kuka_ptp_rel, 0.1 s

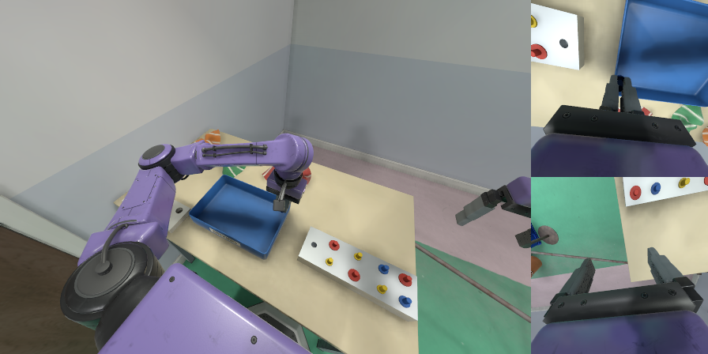R joints 151 47 34 97 -22 -101 59, 499 -311 1038, 0 0 -100, 0 100 0, 94. L joints 80 45 108 121 -43 -131 122, 406 129 931, 0 1 -100, 0 100 1, 11. Torso joints 678. Base. Head 28 48. Camera 120 37 1392, 59 31 -74, 47 -88 0

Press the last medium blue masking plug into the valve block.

R: PTP_REL {A1 0.16, A2 -0.15, A3 0.06, A4 -0.24, A5 0.38, A6 -0.37, A7 0.06}
L: PTP_REL {A1 1.08, A2 -3.71, A3 -1.33, A4 -1.19, A5 -0.41, A6 0.80, A7 2.17}
L: GRIP(0.3)
SET_torso({t1 -2.5})
